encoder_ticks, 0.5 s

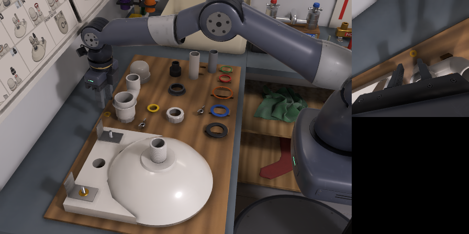R joints 3 77 24 0 77 7, 738 -38 839, 3 0 -100, -18 -98 -1, 36. Torso joints 490. Base. Camera 364 744 1494, 14 -75 -65, -98 -21 2
2085,2922,2325,2050,2926,2127,36,490,0,0,2048

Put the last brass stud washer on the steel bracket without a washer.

2092,2957,2309,2044,2907,2125,36,490,0,0,2048
